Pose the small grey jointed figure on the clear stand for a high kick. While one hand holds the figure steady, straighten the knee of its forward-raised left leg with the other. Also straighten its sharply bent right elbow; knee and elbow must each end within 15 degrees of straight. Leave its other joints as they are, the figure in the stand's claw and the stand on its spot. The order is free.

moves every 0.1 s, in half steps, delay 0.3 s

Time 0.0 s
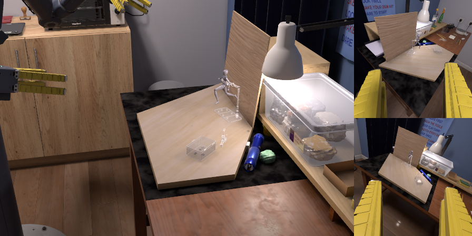C527 R425602499580528552558480421110e298616455 L464596657569541441445477419110e362618730

hold
R505500504 L503502498497498502500
R512502509501500502500 L510508497492496507500
R527506518502502503500 L523518491483494515500
R543508533502504503460 L535528484475490524460
R561512547503504505460 L548540476465486535460
R577512559504504507460 L558550465459482544460
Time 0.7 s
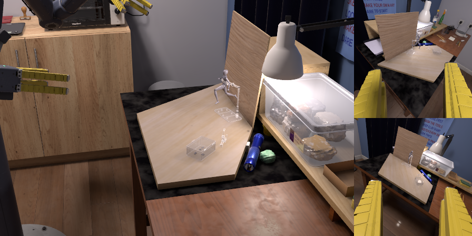C527 R428603501580529552558481421110e301617456 L466597656569541440449469420110e364620729

R587514567505506509463 L565556454455480550460
R591516569505506509500 L568560445455478553471
R592518568505506509500 L564562440456478555500
R593516570505506509500 L564562436460478557500
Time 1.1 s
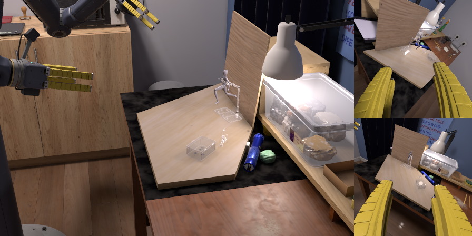C527 R444606513580531551557486419071e319621463 L478608649563543436474434430066e376628719

R594516572505508509500 L561560431464478557500
R593516570505508509500 L559558427467478557500
R593518570505508509500 L555560425471476560500
R593518570505508509500e585502579 L554560423473474560500
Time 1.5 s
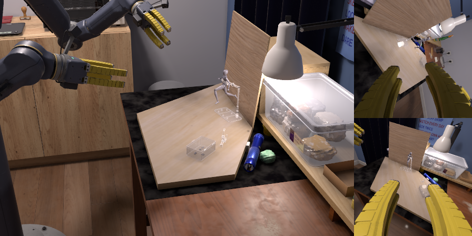C527 R464609528580534549554493416056e341624475 L492621635555547431516413453051e391637703

R592516571507508508500 L553558421476472561500
R591516569507508508500 L552558420481470561500
R592516568505508509500 L551556422485468560500e566492432
R592516568504508507500 L552556427488462561500e570474458
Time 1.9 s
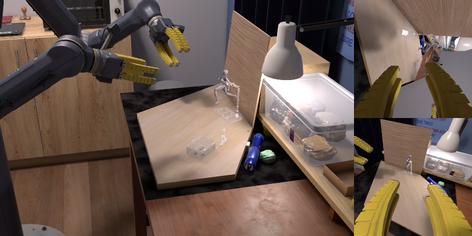C527 R486613545580537547550502413056e360623491 L506635616544556430565426481051e406641685

R582516563504506507500 L555554436492456561500e576462475
R569514552504506507500 L559552446496452559500e580452478
R553510538503506505500 L562546460499446557500e582444481
R534506526 L564540475503442552500e580438482
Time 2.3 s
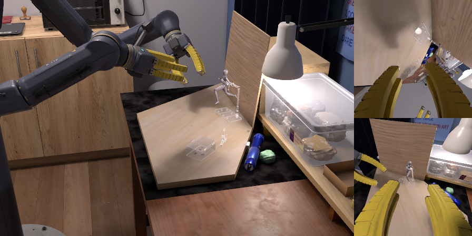C527 R505617559580540545546507412056e376618508 L517647600535568435592462510051e421637674

R519506512e514484508 L560528492504446542500e571440486
R508504502500502500500e508486490 L553518503504452530500e557448489
Re503492489 L540512509504464519500e538462493
L527506510504476511500e524474497
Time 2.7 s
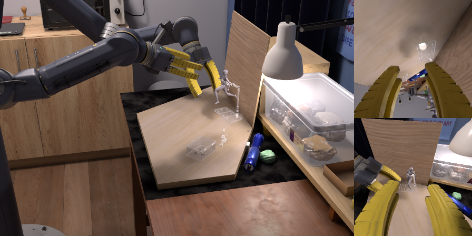C527 R511618564580541544544509411056e383613516 L529655595531579448590492542051e438624669

L513502506503486505500e513486499
hold
R500500500
hold
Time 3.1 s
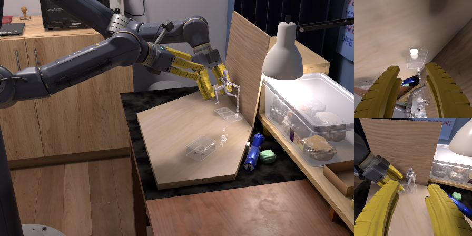C527 R511618564580541543544509410056e383612515 L535656597532584456580500559051e444618668

L501500502500500500481
L504504500
L507510496497500499500e502498496
L511520491497502499500e505494497
L515528491496502498500e505496490
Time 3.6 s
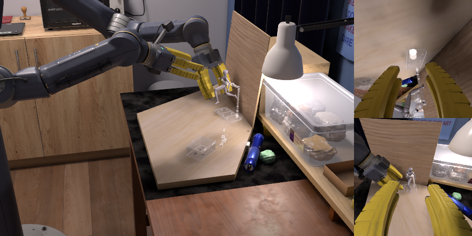C527 R511618564580541543544509410056e383612515 L536657597533584457580500560051e444618668

L520530490
L517530490496500498500
L514522492
L508518498
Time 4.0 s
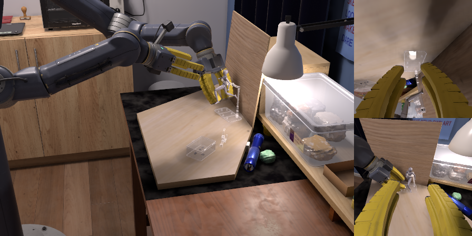C527 R511618564580541543544509410056e383612515 L539663595533583454581501559033e445618666

L507514500
L504516500
L502512499
L500510500
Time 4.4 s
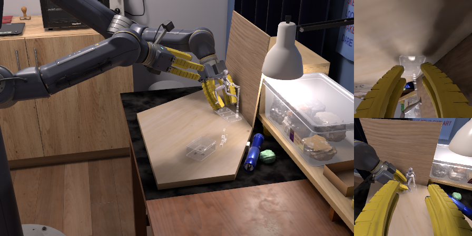C527 R511618564580541543544509410056e383612515 L541666594533582453581501559033e445618662

L500510500500500500497
L500510500500500500508
hold
hold
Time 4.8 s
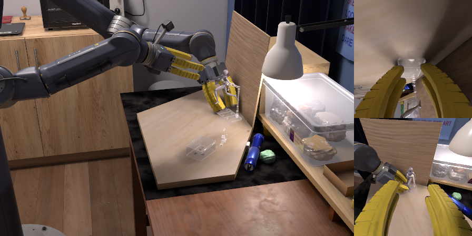C527 R511618564580541543544509410056e383612515 L541667594534582453581501559033e445618662

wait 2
L497508499500502500500
L493506497500504500500
L489506493500508500500
L485506490501512502500
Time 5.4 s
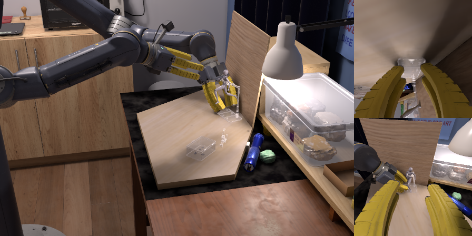C527 R511618564580541543544509410056e383612515 L541667594534582453581500559033e445619662

L482506490501514502500
L481506488500514500500
L480506486500514500500
L481506488501514502500
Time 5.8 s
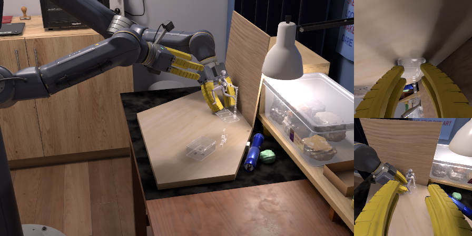C527 R511618564580541543544509410056e383612515 L539667592530582451586500552033e445618662

L481506488499514503500
L482506490498514501500
L486506492500510500500
L491506496501506502500
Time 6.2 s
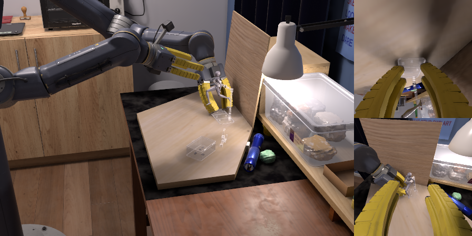C527 R511618564580541543544509410056e383612515 L536667590525582448590500544033e446618663

L495506499
hold
hold
L498500501
